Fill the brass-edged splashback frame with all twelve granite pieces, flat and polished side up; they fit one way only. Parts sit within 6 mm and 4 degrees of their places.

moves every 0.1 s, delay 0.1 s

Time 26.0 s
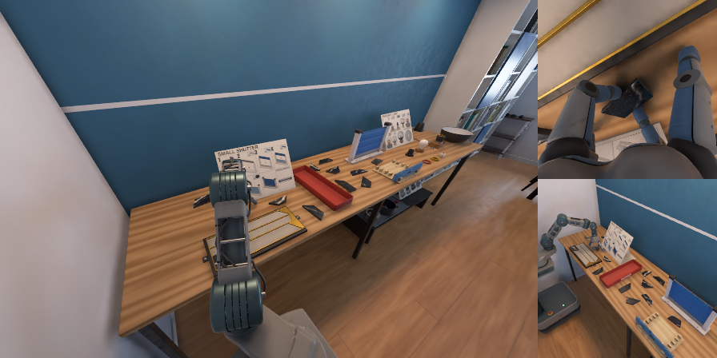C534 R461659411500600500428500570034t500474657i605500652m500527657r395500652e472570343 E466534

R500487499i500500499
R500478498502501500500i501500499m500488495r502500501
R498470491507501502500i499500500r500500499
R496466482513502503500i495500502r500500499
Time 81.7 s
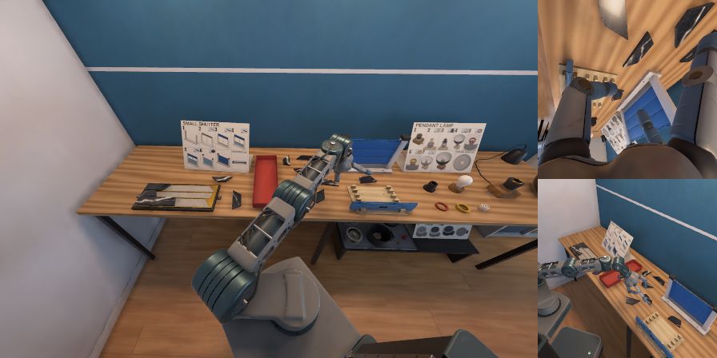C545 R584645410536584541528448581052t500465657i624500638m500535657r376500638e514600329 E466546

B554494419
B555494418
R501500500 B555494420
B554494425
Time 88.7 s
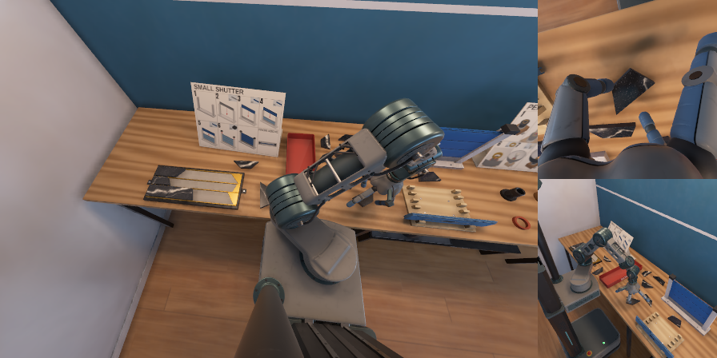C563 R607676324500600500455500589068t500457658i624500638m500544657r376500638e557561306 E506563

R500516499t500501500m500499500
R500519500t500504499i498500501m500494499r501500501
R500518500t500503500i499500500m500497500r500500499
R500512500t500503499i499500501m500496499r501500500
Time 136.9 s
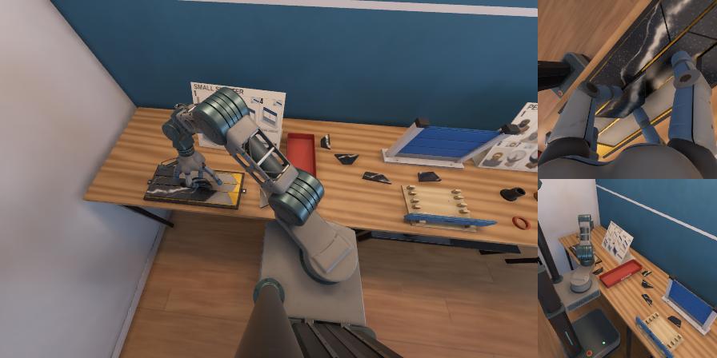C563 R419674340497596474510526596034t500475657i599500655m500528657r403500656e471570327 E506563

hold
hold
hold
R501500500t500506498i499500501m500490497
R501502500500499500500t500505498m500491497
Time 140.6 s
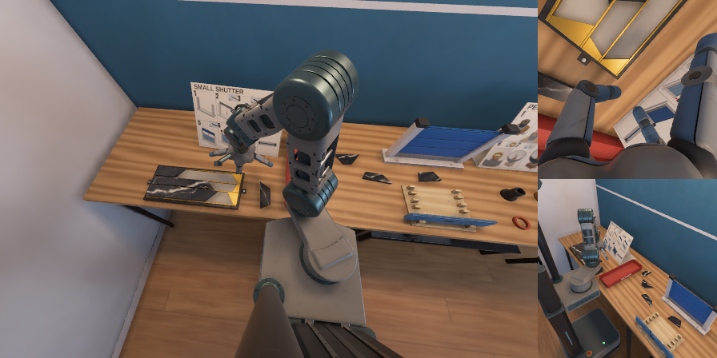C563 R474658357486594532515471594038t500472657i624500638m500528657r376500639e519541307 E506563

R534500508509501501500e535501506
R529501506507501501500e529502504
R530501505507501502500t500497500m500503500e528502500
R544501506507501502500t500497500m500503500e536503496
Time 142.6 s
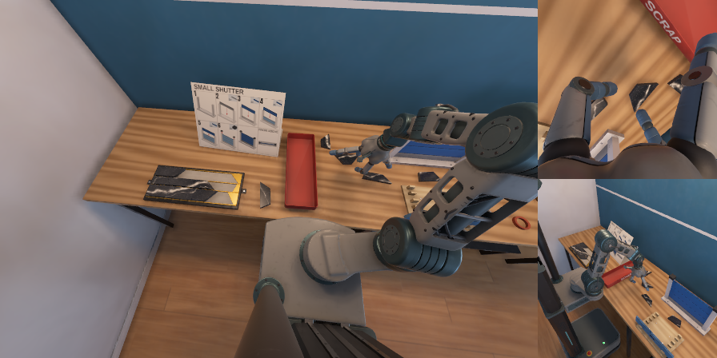C563 R601659353495599514522488597052t500464657i624500638m500536657r376500639e590547292 E506563

R560522492489501496500
R550526494492502496500
R537527497494502497500
R521524499
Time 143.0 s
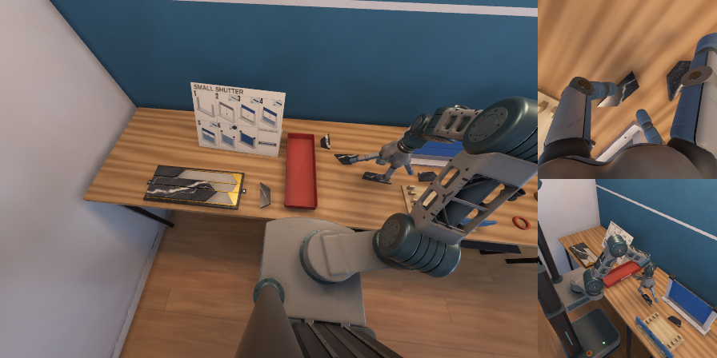C563 R622670350498600501523500597052t500464657i624500638m500536657r376500639e600555302 E506563

R511519500499500498500
R503511500
R500505500
R499502500
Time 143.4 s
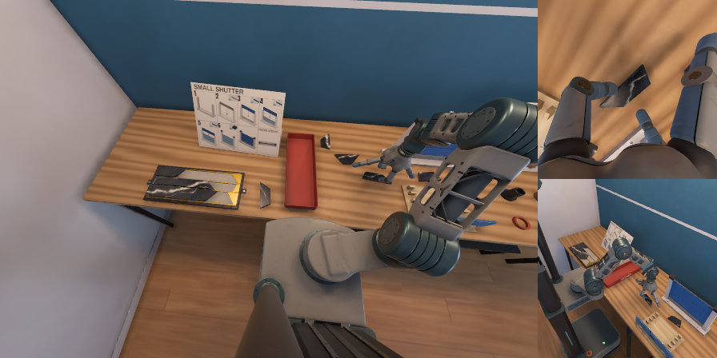C563 R625675350500600500523500597052t500464657i624500638m500536657r376500639e602558305 E506563

hold
hold
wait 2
R501502500
R501505500
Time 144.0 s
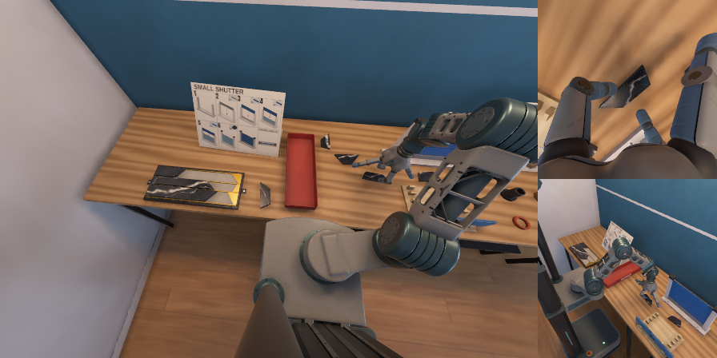C563 R625676350500600500523500597052t500464657i624500638m500536657r376500639e602558305 E506563

R501510501
R501515501m500499500
R500518500t500503499i499500501m500494498r501500501
R500518500t500503500i500500499m500497500r500500499
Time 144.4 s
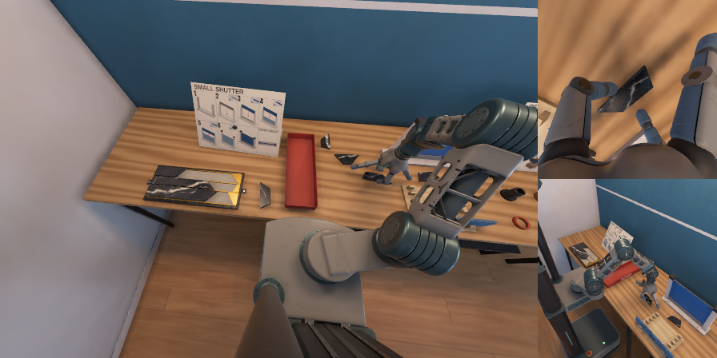C563 R625682350500600500523500597050t500465657i624500638m500534657r376500639e604561308 E506563

R500512500t500502499i499500500m500496499r501500500
R500506501t500501501i501500499m500501501r499500499
R500502500t500502499i500500501m500497499r500500501
R500501500t500499501i501500500m500501501r499500499
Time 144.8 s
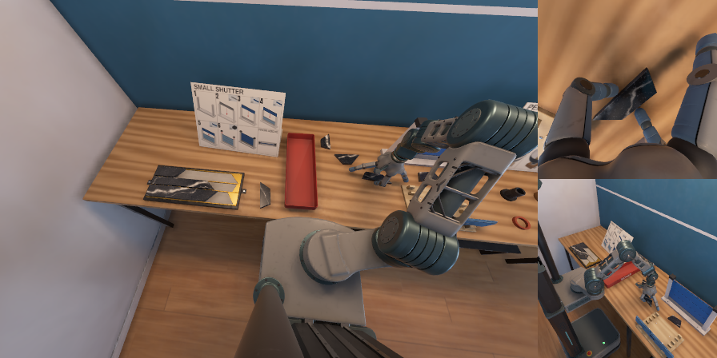C563 R625685350500600500523500597045t500468657i624500638m500532657r376500638e605563310 E506563

R500500500t500500501
Rt500503501m500497501
Rt500505500m500495500
Rt500506500m500495500
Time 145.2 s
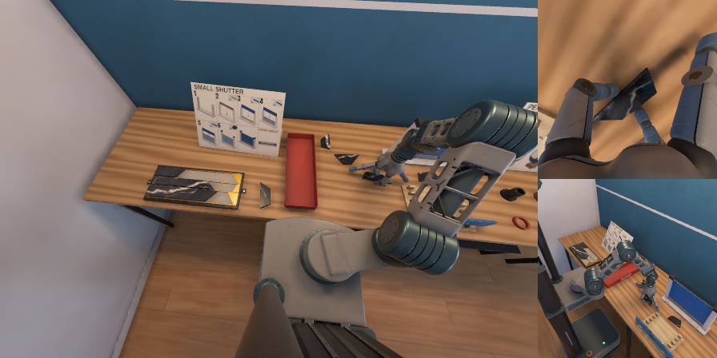C563 R625685350500600500523500597040t500470658i624500638m500529658r376500638e605563310 E506563

Rt500506500m500495500
Rt500501500m500499500
Rt500503498i499500501m500494497r501500501
Rt500506497i496500503m500489495r504500504
Rt500508496i493500506m500487494r507500506
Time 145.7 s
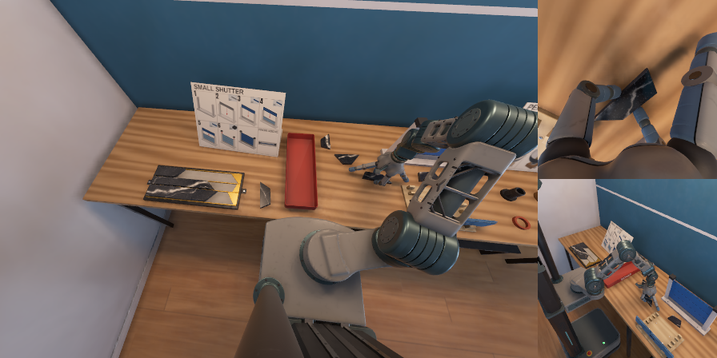C563 R625685350500600500523500597035t500473658i624500639m500527657r376500638e605563310 E506563

Ri493500506r507500506
Rt500508497i493500505r507500505
Ri493500505r507500505
Ri493500505r507500505
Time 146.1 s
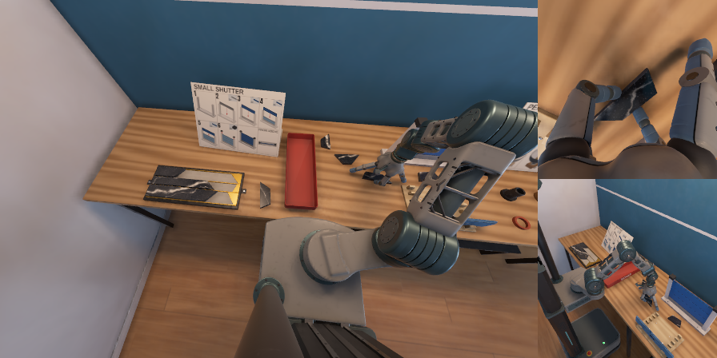C563 R625685350500600500523500597034t500473657i615500646m500527657r385500645e605564310 E506563

Ri493500505r507500505
Ri493500505r507500505
R500498500i493500504r507500504
R500495500
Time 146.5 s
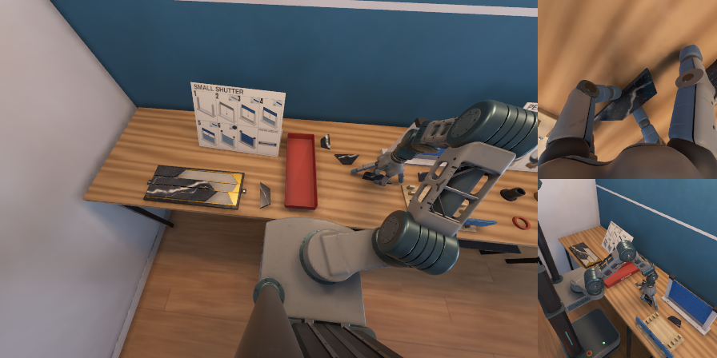C563 R625685350500600500523500597034t500473657i607500652m500527657r393500651e605563310 E506563

R500488500
R498480500500499500500i496500502r504500502e495492488
R492470500500496501500i496500502r505500502
R485462502502492501500
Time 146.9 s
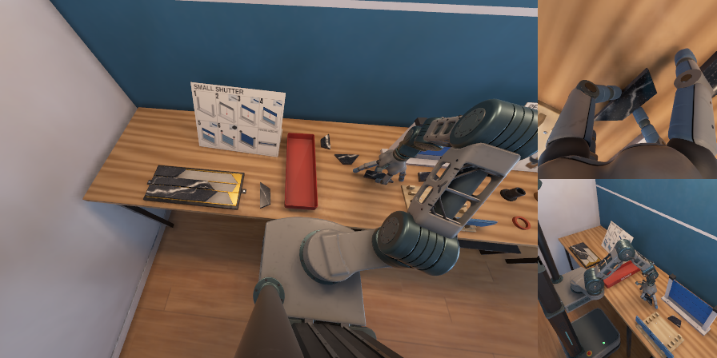C563 R625679350500600500522500598034t500473657i601500654m500527657r398500654e602559305 E506563

R471460505505485501500i497500501r504500502
R458462507508479502500
R447468509511474502500
R441476512514470502500
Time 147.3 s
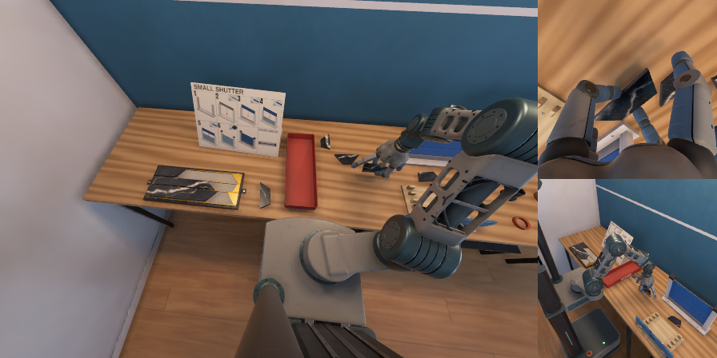C563 R611663353497600509498491600034t500473657i598500656m500527657r403500656e593549294 E506563

R437486515517468501500
R436494517518468500500
R436498517519469498500
R436500516520470496500
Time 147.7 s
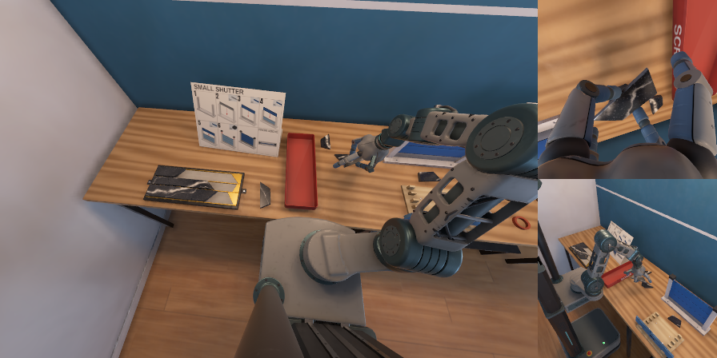C563 R584658360489595530454468583034t500473657i598500656m500526657r403500656e585546289 E506563

R436500512518470494500e483501500
R437500509516470492500
R437500505514471489500
R437500502512472487500
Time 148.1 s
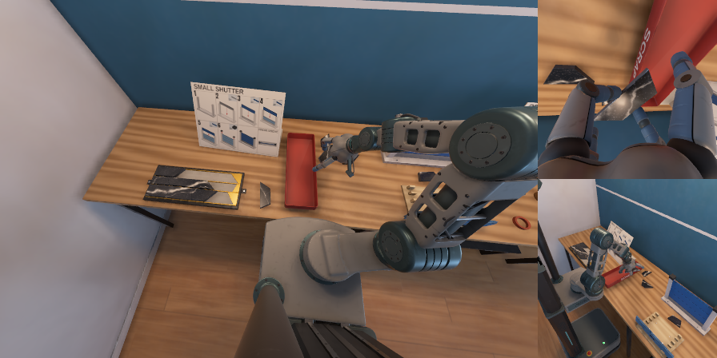C563 R557657365481587546421459545034t500473657i598500656m500526657r403500656e577545290 E506563

R437500499509473486500
R438500497507473485500
R438500495506472484500
R437499493505472484500e469504509
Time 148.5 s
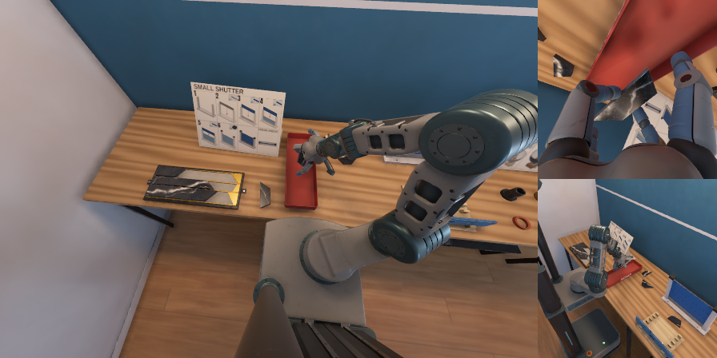C563 R530658365480585549403475503034t500473657i598500656m500526657r403500656e564546295 E506563

R438499490502472484500
R439499487499472483500
R438499484494471483500
R438499481490470484500
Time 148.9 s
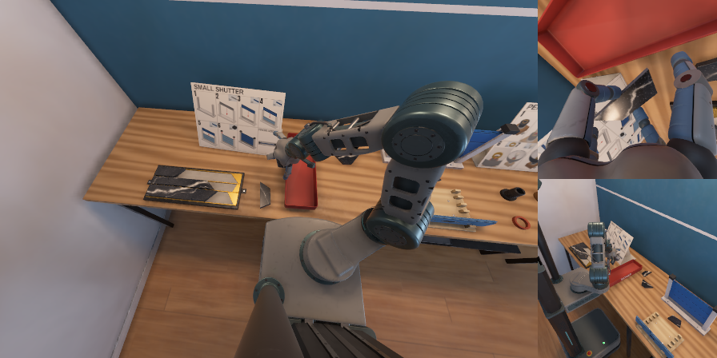C563 R503658360482589542408499462034t500473657i598500656m500526657r403500656e550548301 E506563

R439499477486469485500
R439500475483468486500
R439503475482468489500
R440507475481468492500e449525530
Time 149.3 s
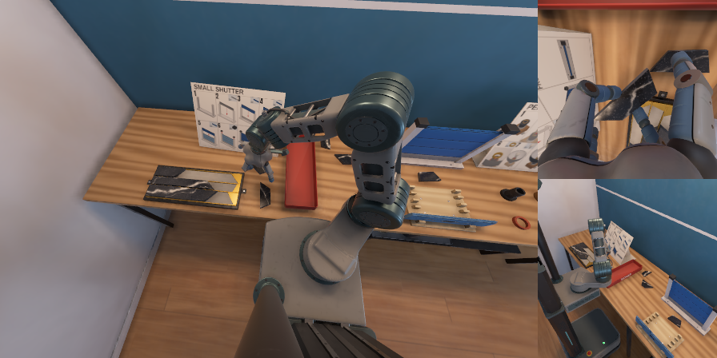C563 R477658349489599514436504423034t500473657i598500655m500526657r403500656e532552312 E506563

R442515477483468495500
R446521481486470497500
R454526486489476499500
R466527490492482501500
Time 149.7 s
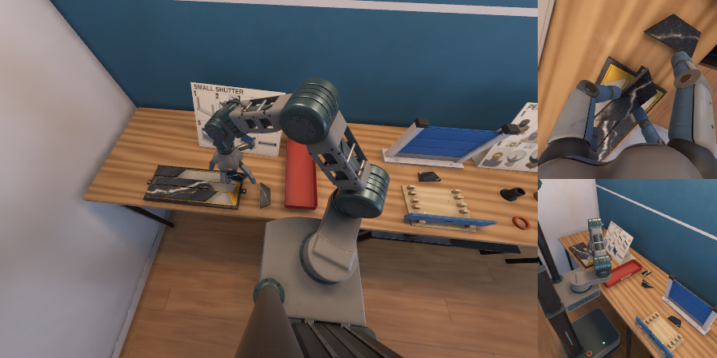C563 R453665339498599487476487404034t500473657i598500655m500526657r403500656e509566324 E506563

R481523494495490502500
R491518497498496502500
R497511500499499501500
R500505501
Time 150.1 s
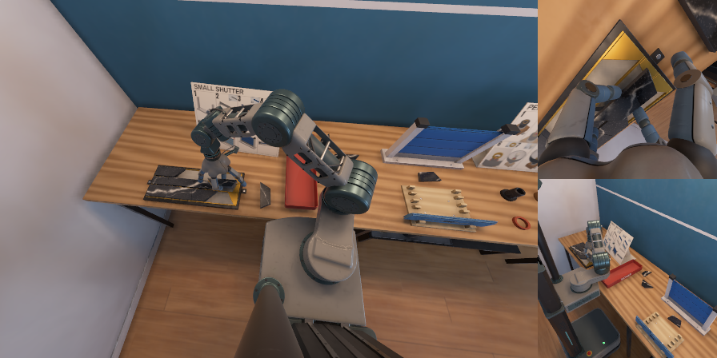C563 R445674337499598481490481402034t500473657i598500655m500526657r403500656e502572327 E506563

hold
hold
hold
hold
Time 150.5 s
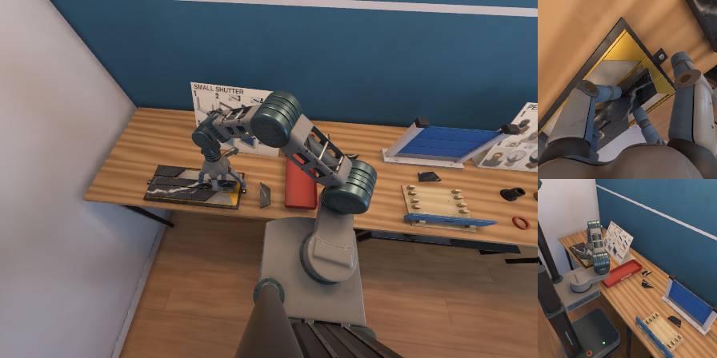C563 R445675337499598480489480403034t500473657i598500655m500526657r403500656e502572327 E506563

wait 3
R500501500t500506498m500490496
R500503500m500491497
R499505500t500505498i501500500m500492497r498500499
R499506500i502500499m500493497r497500498
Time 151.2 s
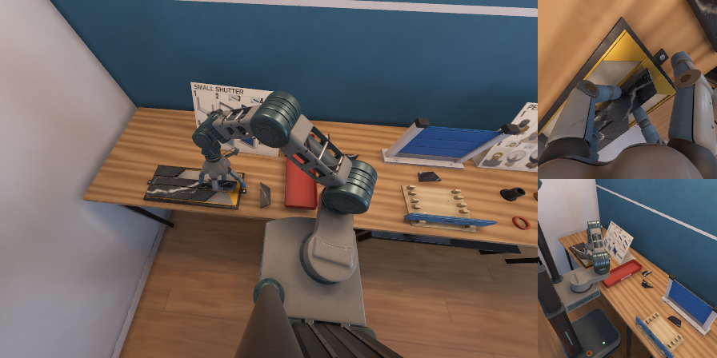C563 R445677337499598480489480403035t500473657i598500655m500527657r403500656e501573327 E506563

R499505500t500504499i504500498m500493498r495500498
R499503500i505500498r495500497
R498501500i505500497m500494498r495500497
R498500500i504500498r496500498
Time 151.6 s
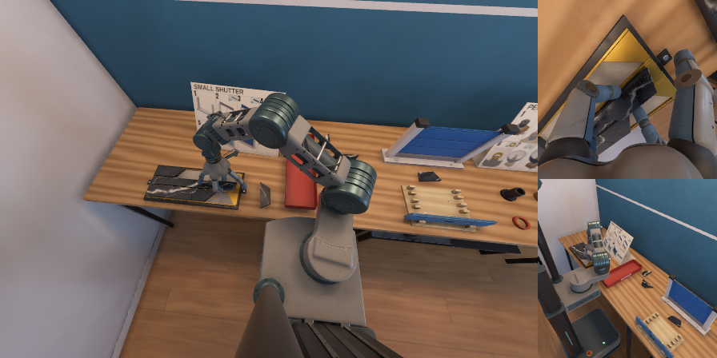C563 R445678337499598480489480403035t500473658i603500653m500527658r397500653e500574328 E506563

R499501500i504500498r496500498
R500502500i503500498
R500503500r498500499
R500503500i502500499r498500499
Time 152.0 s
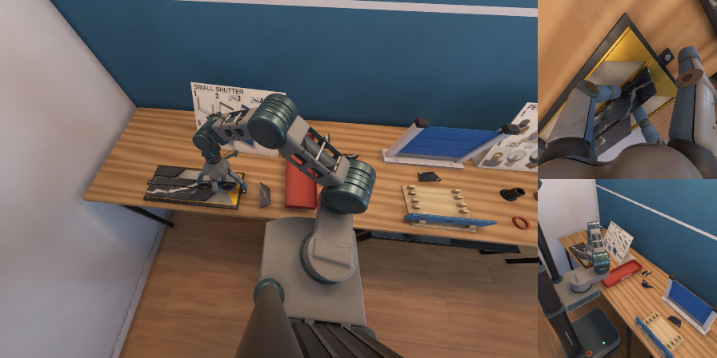C563 R444679337499598480489480403035t500473658i607500651m500527658r393500651e500575328 E506563

R501502502
R502501503r499500499
R501501502502501500500
R501501500505501500500
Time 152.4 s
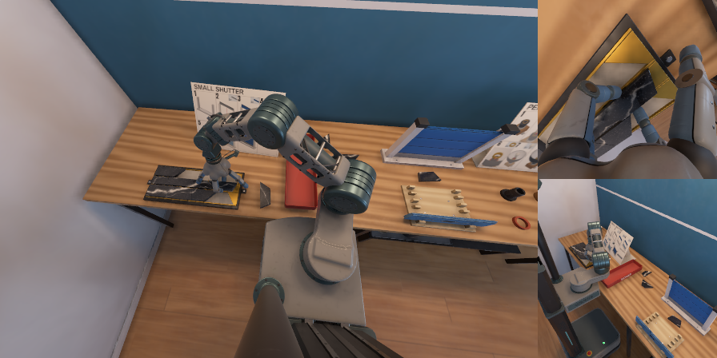C563 R445680338499598481489481402035t500474658i609500650m500528658r391500650e500575328 E506563

R500501498510501499500t500502499i501500499
R500502497513500498500
R500502498511500498500
R500502499507500498500m500495498
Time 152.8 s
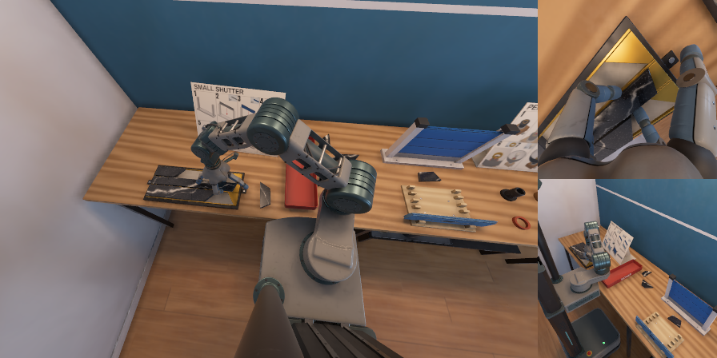C563 R444681337499600496489496401036t500474657i609500649m500528658r390500649e499573321 E506563

R500502499504500499500t500501500m500498500
Rt500499500i499500500m500501500r501500500
R501501500t500496500m500503500
Rt500494500m500505500
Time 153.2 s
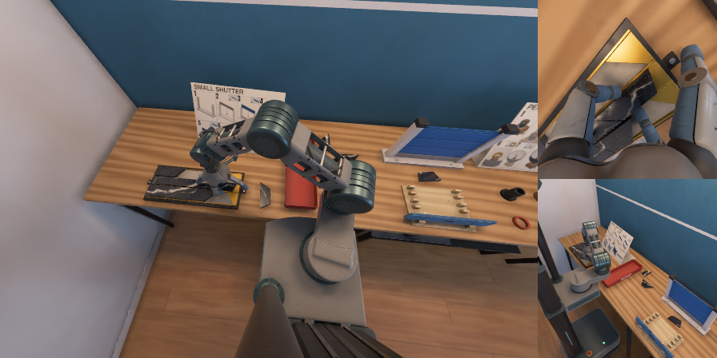C563 R445681337499600500488500401039t500472657i609500649m500530658r390500648e499572319 E506563

Rr501500501
Rt500498500
Ri500500501
Rr502500502
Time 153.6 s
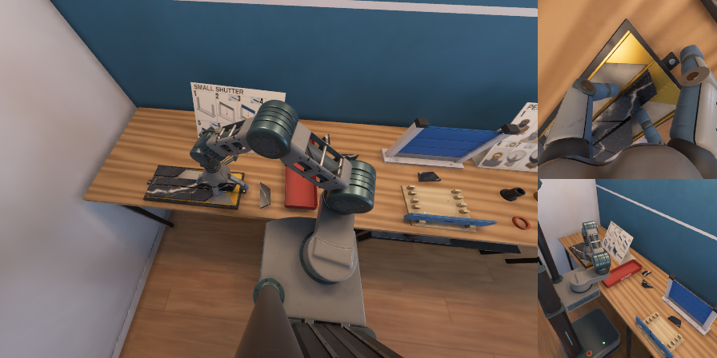C563 R445681337500600500489500401047t500468658i609500650m500534658r389500648e499572319 E506563

hold
Rr503500502
Rr502500501
Rr502500501
Rr503500502
R500499500
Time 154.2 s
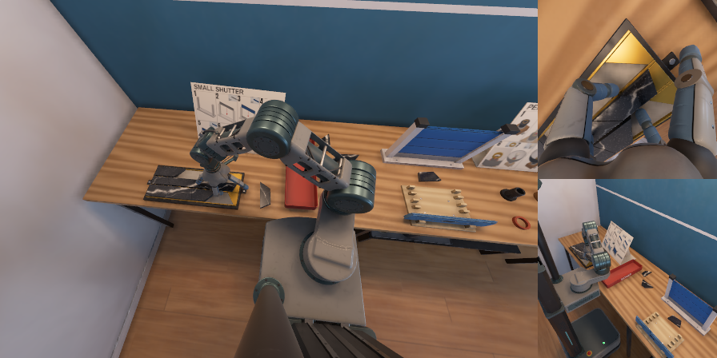C563 R445681337499600500489500401047t500468657i608500650m500534658r390500649e499572319 E506563

R500496500t500498500i505500497m500501499r499500499
R500489500i510500493r494500496
R501480500500501499500t500495500i509500493m500503499r489500492
R507470502501504500500i507500494m500503500r490500492e517485496
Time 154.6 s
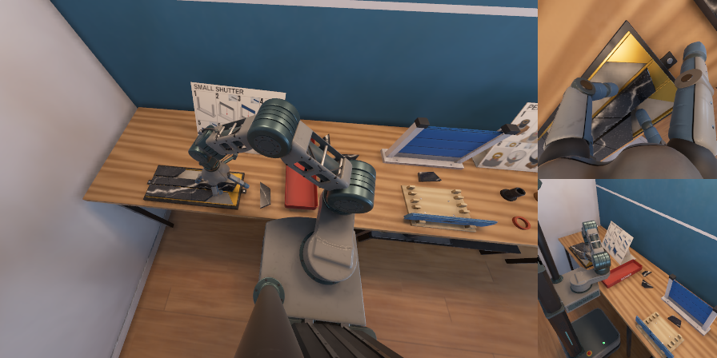C563 R445676337500600500488500401051t500465658i616500645m500535657r385500645e501569318 E506563

R515464505503509502500t500495500i506500495m500505500r492500493e527480492
R529464510506516505500i505500495
R540468513508523507500t500495500i504500496m500506500
R551477518510530511500t500496500m500504500r498500499
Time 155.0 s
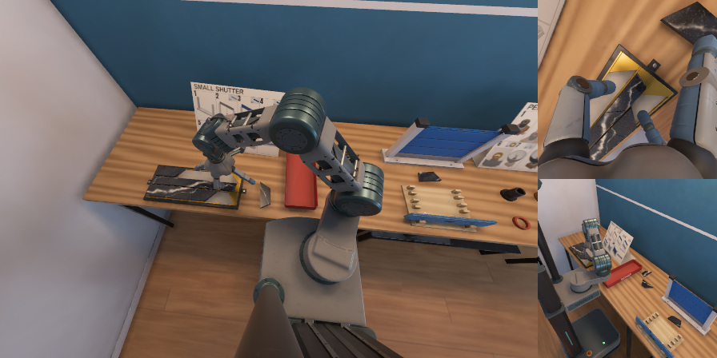C563 R456661341494599508466506406062t500460658i622500640m500541657r377500639e517559313 E506563

R558485520511533515500
R561493521511534518500i501500499
R561498522510534520500
R560501522506533520500
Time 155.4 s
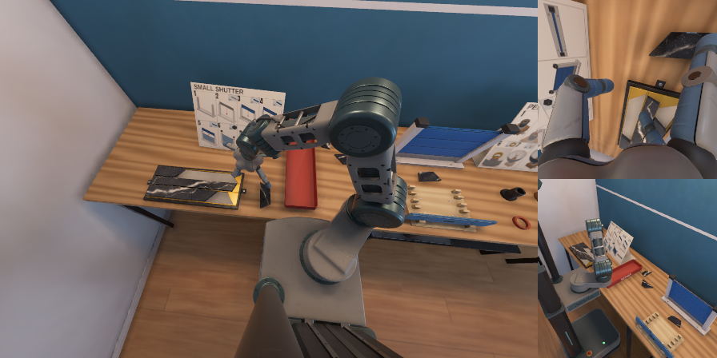C563 R480657351478593531424504436067t500457658i624500638m500543658r376500638e541550304 E506563

R561501521503532520500
R561500519499531519500e539496483
R561500517496531518500
R562500517493531517500
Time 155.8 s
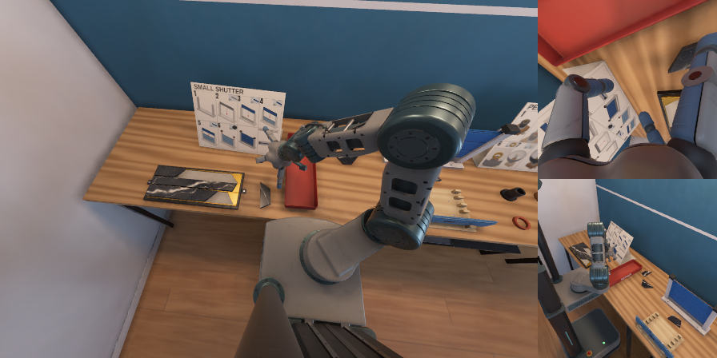C563 R506657360471585543405479478067t500457658i624500638m500543658r376500638e558548297 E506563

R562501517490530516500
R562500517489530515500
R562499515488530514500
R561500514485531512500
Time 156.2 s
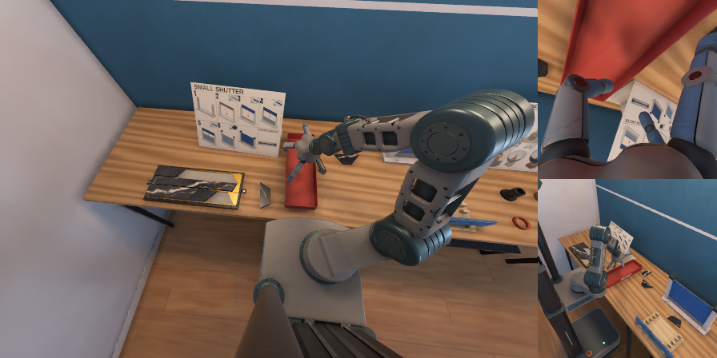C563 R533657366471585544413457525067t500457658i624500638m500543658r376500638e571547295 E506563

R562500514482531509500
R562500513480531505500
R562500511479532502500
R562504510478534499500e513508519
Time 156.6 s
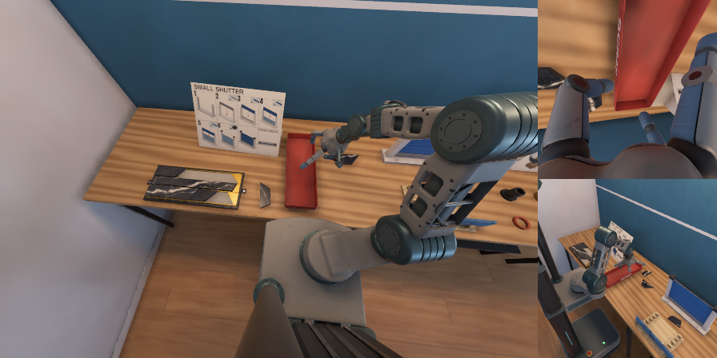C563 R560658371480593530441464572067t500457658i624500638m500543658r376500638e580548299 E506563

R562508510478534497500e512512528
R561515510480534495500e511516535
R555522511484532494500e510519536
R545526509488526494500e509521534
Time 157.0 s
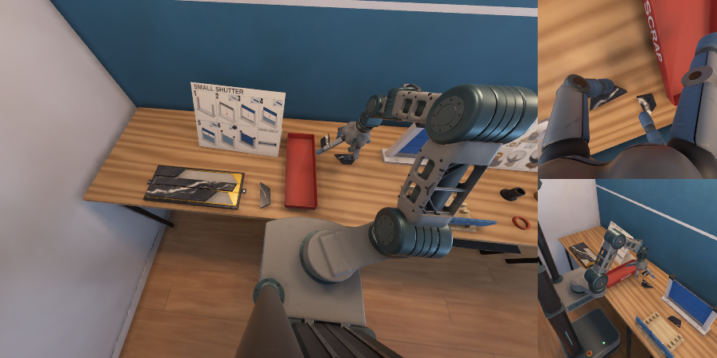C563 R586664374494600508484491598067t500457658i624500638m500543658r376500638e585555312 E506563

R534527506492519494500e507522528
R521524504495512496500e505518520
R510519502498506498500e502510514
R502512501e500505507
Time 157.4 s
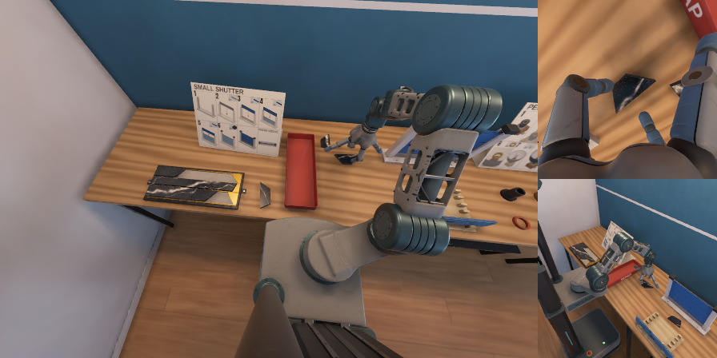C563 R597673376499600499505501600067t500457658i624500638m500543658r376500638e588562322 E506563

R499506501
hold
hold
R500500500
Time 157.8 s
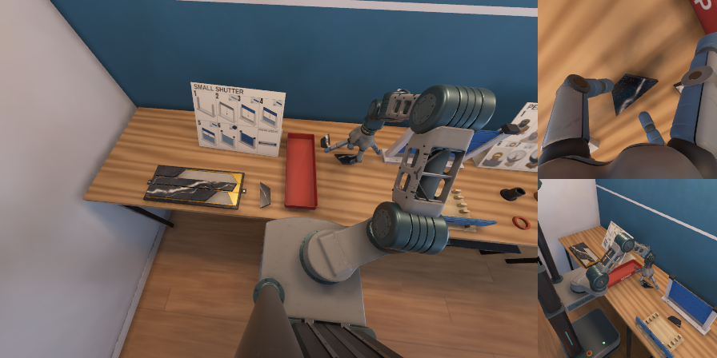C563 R597675376500600499504501600067t500457658i624500638m500543658r376500638e588563322 E506563

hold
hold
R500502500
R500504500
R500510500
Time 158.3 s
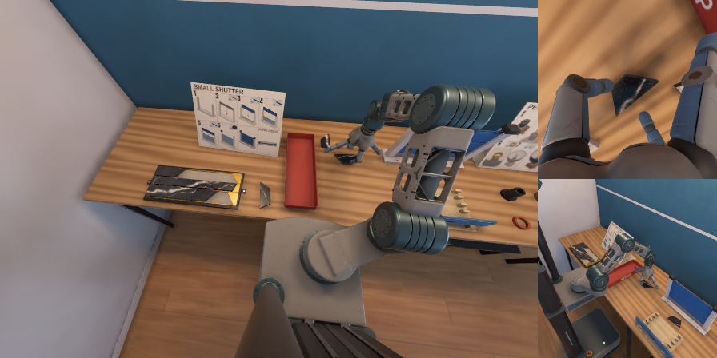C563 R597676376500600499504501600067t500457658i624500638m500543658r376500638e588563323 E506563

R501516500t500501500m500498500
R501519499t500505499i498500501m500493499r502500502
R500518500t500501500i500500499m500499500r501500500
R499513500t500504499i499500501m500495499
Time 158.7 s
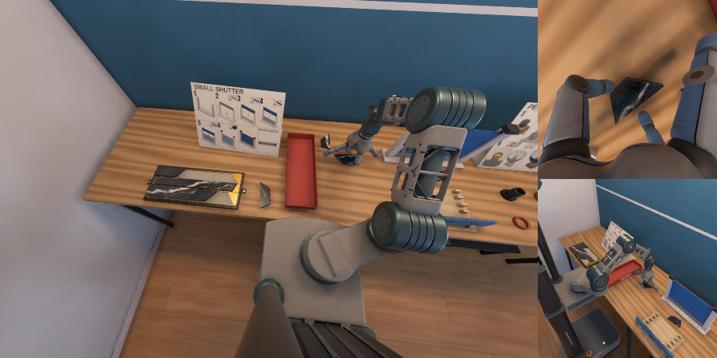C563 R597683376500600499504501600061t500460657i623500639m500539657r377500639e589567326 E506563

R499507500t500500501i501500499m500501500r499500499
hold
R500500500t500499500
hold
Rt500506500m500496501
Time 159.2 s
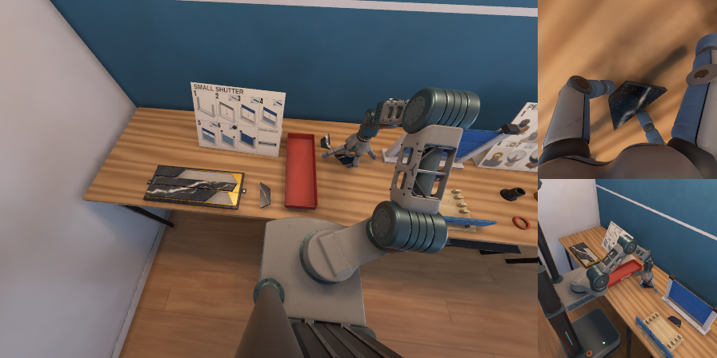C563 R597685376500600500504500600061t500460657i624500638m500540657r376500638e589568327 E506563

Rt500505500
Rt500505500m500495500
Rt500500499m500494500
Rt500501500m500498500
Rt500504499i499500501m500494498r501500501
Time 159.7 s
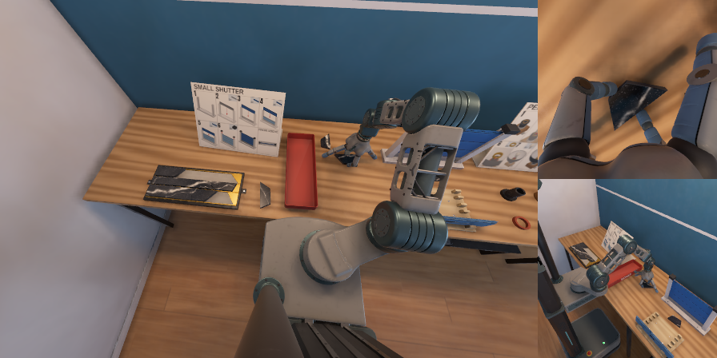C563 R597685376500600500504500600053t500464658i624500638m500535658r376500638e589568327 E506563

Rt500508498i497500503m500490496r504500503
Rt500510497i494500505m500487495r507500506
Rt500509497i493500505r507500506
Ri493500505r507500505
Ri493500505r507500505
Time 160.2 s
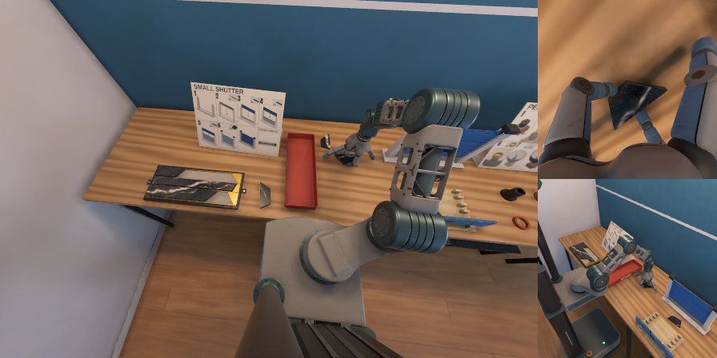C563 R597685376500600500504501600050t500465657i617500643m500534657r383500644e589568327 E506563

Ri494500504r507500505
Ri494500504r507500505
R500499500i494500504r507500505
R500497500i495500503r507500504
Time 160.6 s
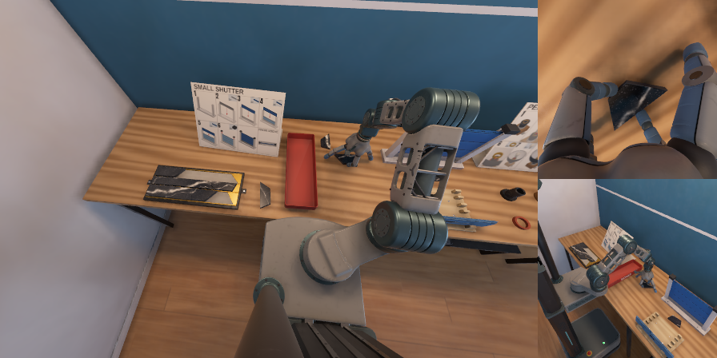C563 R597685376500600500504500600050t500465657i610500648m500535657r391500650e589568327 E506563

R500492500i495500503r504500502
R499484500i495500503
R495475499501497500500r503500501
R489466498503493501500i496500503r504500502
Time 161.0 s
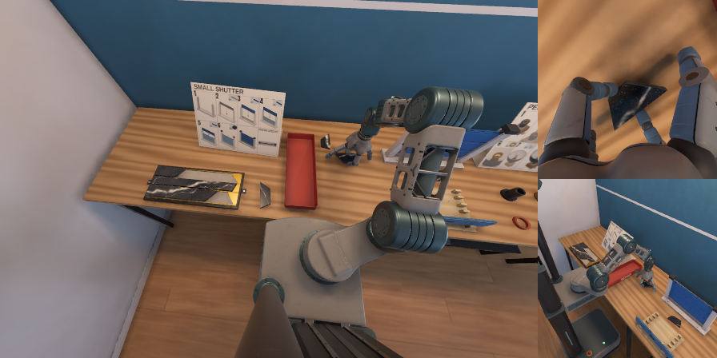C563 R596680376500600500504500600050t500466657i604500652m500535657r397500653e588564324 E506563

R478461496505488502500i496500503r504500502
R464459494508480504500i495500503r504500502
R450464493512473505500
R440472492515468505500
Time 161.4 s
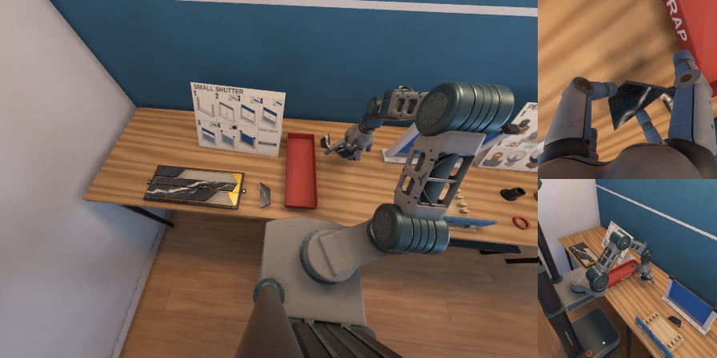C563 R584664374495599509481490598050t500466657i599500655m500535657r401500655e583553310 E506563

R436482491519466505500
R434490492521466504500e489492471
R434496491522467501500
R433499490521467498500
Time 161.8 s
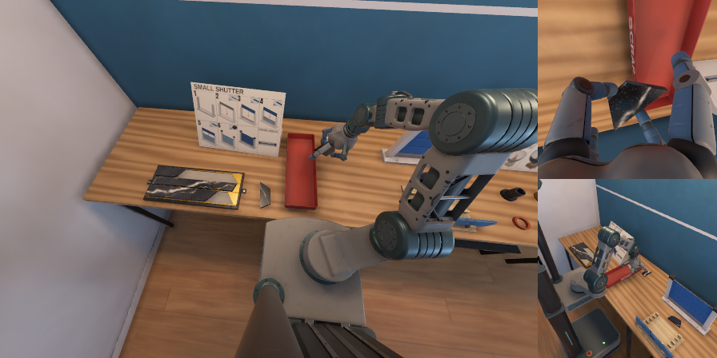C563 R557658372480593531439464570050t500466657i598500656m500535657r402500656e577548298 E506563

R434501488519468495500
R436500485517468491500
R437500481515469488500
R437500480513469487500
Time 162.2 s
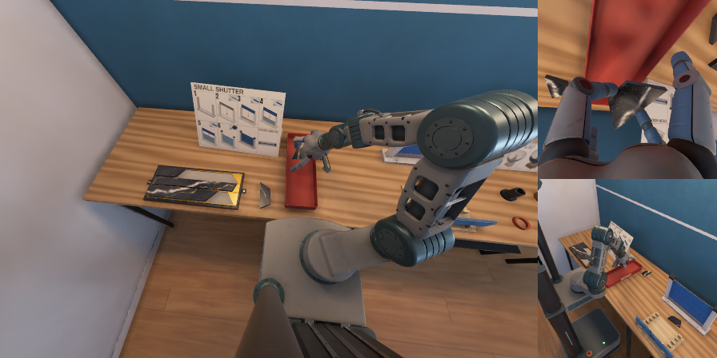C563 R529658366471585543412459522050t500466657i598500656m500535657r402500656e567547296 E506563

R437500479511470485500e470502499
R438499477510470484500
R439498474508470483500
R440499473506470481500
